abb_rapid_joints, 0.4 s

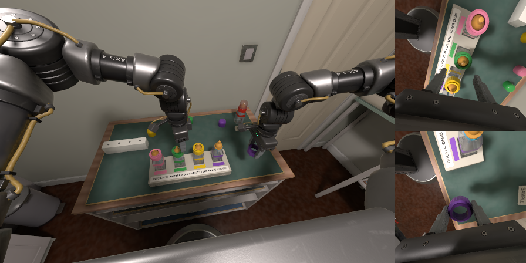R joints 111 46 -117 131 -72 3 -97, 409 -298 168, 0 0 -100, 100 0 0, 50. L joints 111 1 -107 102 -70 17 109, 463 8 209, 0 -1 -100, 99 14 0, 63. Torso joints 759. Base. Camera 128 -11 643, 66 -9 -75, -14 -99 0
T_ROB_R: MoveAbsJ [110.9,45.7,-116.7,131.3,-72.1,3.3,-97.2], vmax, fine, tool0;
T_ROB_R: g_MoveTo 50.1;
T_ROB_L: MoveAbsJ [110.5,1.1,-106.8,101.8,-69.6,16.5,108.9], vmax, fine, tool0;
T_ROB_L: g_MoveTo 62.6;
Set_torso [759.4];
Set_base [0.0,0.0,0.0];

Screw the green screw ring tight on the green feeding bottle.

T_ROB_R: MoveAbsJ [115.8,29.7,-110.4,124.6,-71.8,14.4,-128.6], vmax, fine, tool0;
T_ROB_R: g_MoveTo 44.6;
T_ROB_L: MoveAbsJ [104.8,3.5,-108.6,103.8,-69.5,9.7,150.1], vmax, fine, tool0;
